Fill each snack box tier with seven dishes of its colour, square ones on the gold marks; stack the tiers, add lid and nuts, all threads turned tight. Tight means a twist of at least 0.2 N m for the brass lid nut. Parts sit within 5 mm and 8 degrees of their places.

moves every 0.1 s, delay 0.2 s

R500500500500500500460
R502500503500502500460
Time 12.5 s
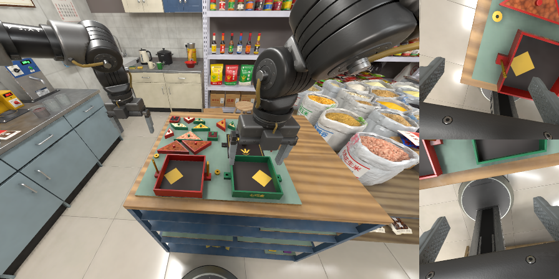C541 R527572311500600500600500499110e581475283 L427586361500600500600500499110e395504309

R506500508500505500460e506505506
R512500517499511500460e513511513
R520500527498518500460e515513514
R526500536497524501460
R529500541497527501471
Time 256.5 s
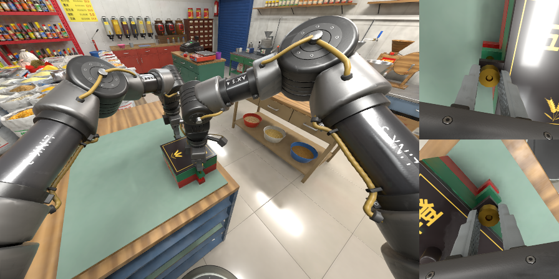C541 R488613340500600500509500400025e542517320 L458613388500600500542500409025e437531329

R500500499500560500500 L502499499500560500500e500501500
R500500499500561500500e503509504 L502499498500561500500e501501500
R500499499500560500500e502505502 L502499498500560500500e500501501
R500499498500560500500e500499500 L501499498499559500500e500500500
R500499498500560500500 L501499498499559500500e500501500
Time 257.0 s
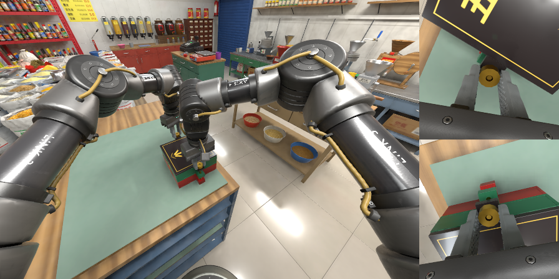C541 R488613340500600500409500458025e544523323 L458613388500600500430500429025e436530329

R500499498500560500500e500500500 L501499498500560500500e500500500
R499499498500560500500e500499499 L501499498500560500500e500500500
R499499498500560500500e499498499 L501499498500560500500e500500500
R499499499500560500500e500501500 L500499498499559500500e500500500
R499499499500560500500e500500500 L500499498499560500500e500501500
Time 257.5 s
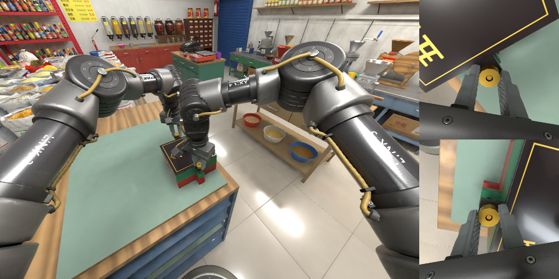C541 R488613340500600500422500563025e544524324 L458613388500600501405500531025e436530329

R499499499500560500500e500499500 L500499498500560500500e500500500
R499499499500560500500e500499500 L500499498500560500500e500500500
R499499499500561500500e499498499 L500499498500560500500
R499499499500553500510e499498499 L500499499500551500510
R499499499500512500500 L500499499500510500500
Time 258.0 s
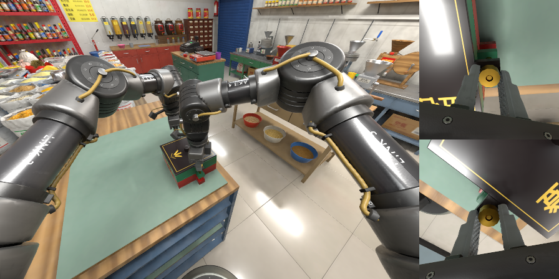C541 R488613340500600500521500598025e544524324 L458613388500600500486500599025e436530329

R499499499500468500500 L499498500500467500500
R500500500500447500500 L499500500500445500500
R500500501500443500500e496486493 L500500500500440500500
R500500500500443500500 L500501499500440500500
R501499500500443500500 L500500499500441500500e503506502
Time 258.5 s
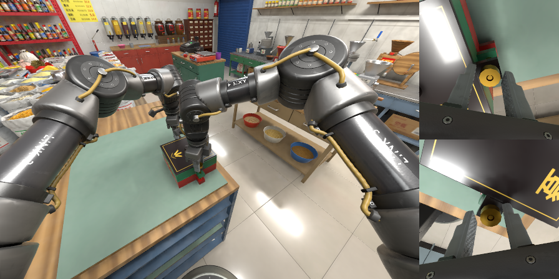C541 R488613340500600500521500598035e543521323 L458613388500600500483500598035e436531329

R500499499500442501500 L500500499500441500500e502502501
R500499500500443501500 L500499500500441500500e501499500
R500500500500443500500 L500499500500440500500e501499500
R500500500501443500500 L500499500500441500500e501500500
R500500499500443500500e497494496 L500500500500441500500e500500499
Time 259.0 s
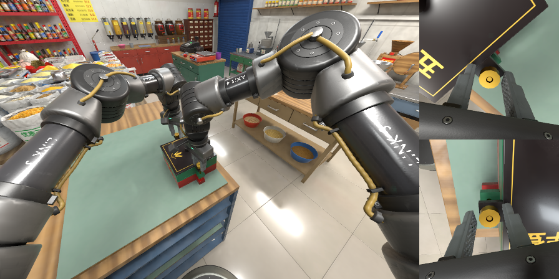C541 R488613340500600500425500566035e540514319 L458613388500600500404500529035e436534330

R500500499500443500500e501501501 L500500500500440500500e500500499
R500500500500443500500 L501500500500440500500e501499500
R501500500500443500500e500500500 L500500500500440500500e500500500
R500499500500443500500e503503502 L500500499500441500500e500500500
R500499500500443501500 L499500499500441500500e500500500
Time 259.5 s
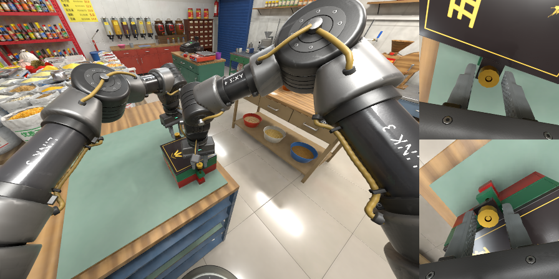C541 R488613340500600500405500467035e538511316 L458613388500600500431500428035e437534330

R500500500500443500500e500500500 L500499500500441500500e501500500
R500500500500443500500e501503502 L500499500500441500500e501500500
R500500500500443500500e500501501 L500500500500441500500e501500500
R500500500500443500500e500500500 L500500500500441500500e500500500
R500500500500443500500e500501500 L500500499500441500500e500500500
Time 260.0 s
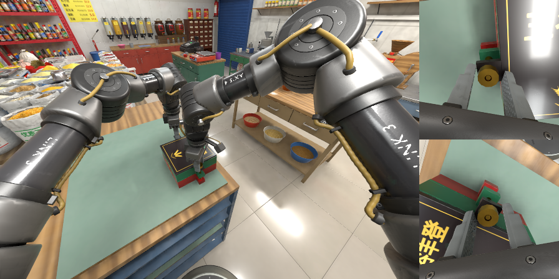C541 R488613340500600500472500404035e539511317 L458613388500600500522500403035e437534330

R500500500500447500500e501500500 L500500499500445500500e500499500
R500500500500466500500 L500500500500464500500
R500500499500487500500
R500500499
hold
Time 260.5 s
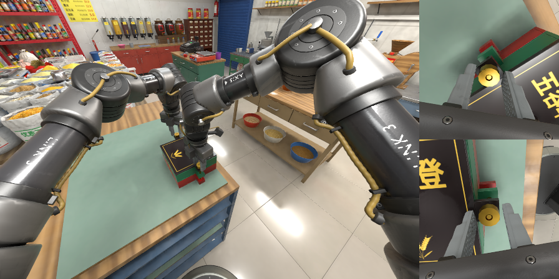C541 R488613340500600500567500426035e539511317 L458613388500600500596500472035e437534330

R500499500500504500465 L500499499500504500465
R500499500500523500500 L500499500500522500500
R500500500500542500500 L500500500500542500500
R500500500500552500500 L501500500500552500500
R500500500500553500500 L501500500500554500500
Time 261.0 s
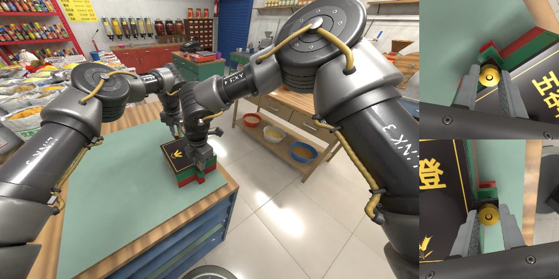C541 R488613340500600500559500419025e539512317 L458613388500600500592500462025e437534330

R500500499500554500500 L501500500500554500500e500497499
R500500499500553500500 L501500499500554500500
R500500499500553500500 L501499499500554500500e500502501
R500500499500553501500 L502499499500554500500
R500500499500554500500 L502499499500554500500e501502501
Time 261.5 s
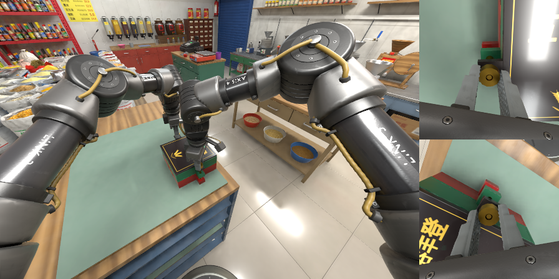C541 R488613340500600500466500406025e542518321 L458613388500600500519500402025e436529329

R500500498500553500500 L502499498500554500500e501503501
R500500498500554500500e501503501 L502499498499554500500
R500500498500553500500 L501499498499553500500e501498499
R500500498500546500500e501503501 L501499498500546500500e500502501
R500500498500538500500e499498499 L501499498500538500500
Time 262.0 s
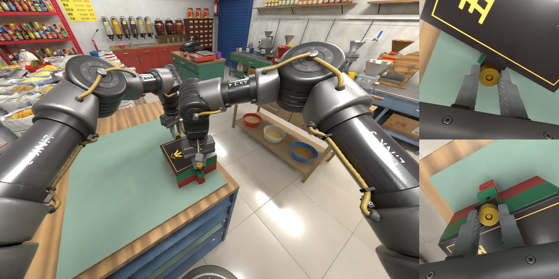C541 R488613340500600500406500467025e544524323 L458613388500600501435500424025e436530329

R499500498500535500500 L501499498500536500500e499500500
R499500498500535500500e500502501 L501499497499536500500
R499500498500536500500e499498499 L501499497499535500500e501501500
R499500498500534500500 L501499497500533500500
R500499499500497500500 L500499499500497500500e501500500
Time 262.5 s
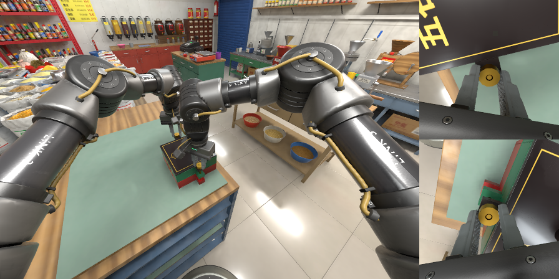C541 R488613340500600500413500549025e544524324 L458613388500600500400500499025e436530329

Re500500500
hold
hold
hold
R499499498500511500500 L500499499500510500500
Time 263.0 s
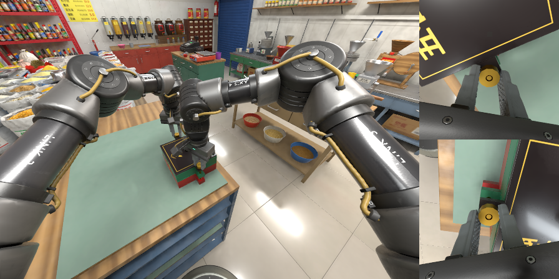C541 R488613340500600500419500558025e544524324 L458613389500600500400500509025e437530329

R499499498500522500500e500500500 L500499499500521500500e499502501
R499499498500526500500e499497499 L500499499500527500500
R499499498500527500500 L500499499500528500500
R499499499500527500500 L499499498500529500500e499500500
R500499499500525501500e501500500 L499499499500526500500
